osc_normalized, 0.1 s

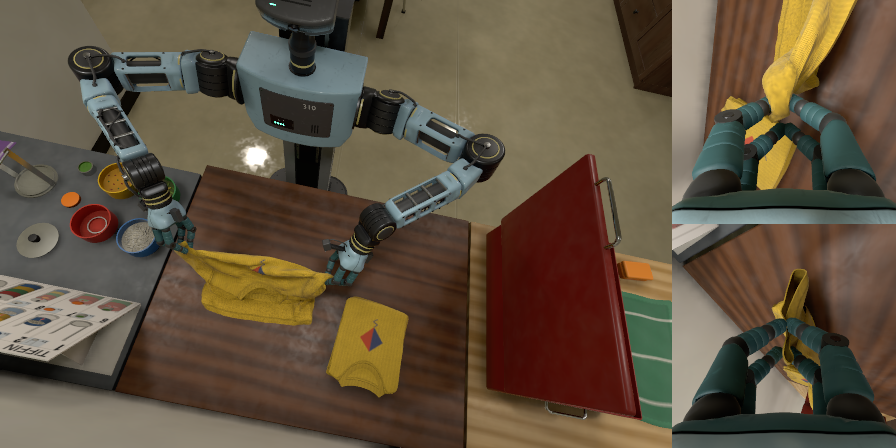R 507 -223 931, 49 29 -82, -86 33 -39, 0, tips 19 -4 130, 19 9 133, -19 8 132, -19 -8 133. L 510 194 931, 49 -29 -82, -87 -24 -43, 0, tips 20 6 131, 19 -11 132, -19 -3 132, -19 6 132. Base. Camera 711 149 1783, -39 2 -92, -19 98 10

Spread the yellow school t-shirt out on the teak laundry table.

[-0.045, 0.000, -0.046, -0.022, 0.031, 0.007, 1.00, 0.000, 0.000, 0.000, 0.000, 0.000, 0.000, 0.000, 0.000, 0.000, 0.000, 0.000, 0.000, -0.053, 0.002, -0.048, 0.020, 0.044, -0.010, 1.00, 0.000, 0.000, 0.000, 0.000, 0.000, 0.000, 0.000, 0.000, 0.000, 0.000, 0.000, 0.000, 0.000, 0.000, 0.000]
